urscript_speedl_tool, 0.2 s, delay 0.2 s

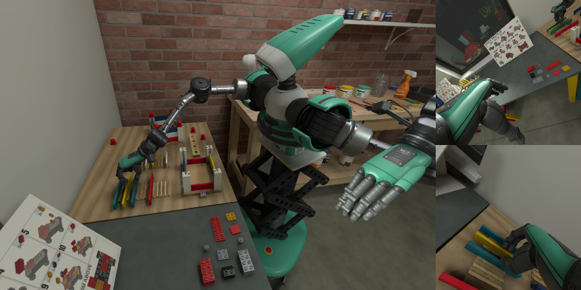R -334 559 625, -12 99 -2, -97 -13 -22, 16, tips 15 32 124, 24 62 125, 6 62 125, -10 40 66, -21 39 60. L 323 317 314, 1 100 -1, 92 0 39, 96, tips 15 12 123, 21 -106 124, 4 -106 125, -13 -107 122, -28 -104 102. Base. Camera 1385, 2 52 86, 100 -3 0

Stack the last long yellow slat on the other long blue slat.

speedl(in_tool([0.001, 0.004, 0.003, 0.00, 0.00, 0.00]), a=5) # right
rq_move(215) # right
set_thumb([0.000, 0.000, 0.000]) # right
set_index([0.000, 0.000, 0.000]) # right
set_middle([0.000, 0.000, 0.000]) # right
set_ring([0.000, 0.000, 0.000]) # right
set_little([0.000, 0.000, 0.000]) # right
speedl(in_tool([0.000, 0.000, 0.000, 0.00, 0.00, 0.00]), a=5) # left
rq_move(0) # left
set_thumb([0.000, 0.000, 0.000]) # left
set_index([0.000, 0.000, 0.000]) # left
set_middle([0.000, 0.000, 0.000]) # left
set_ring([0.000, 0.000, 0.000]) # left
set_little([0.000, 0.000, 0.000]) # left
set_base([0.000, 0.000, 0.00])
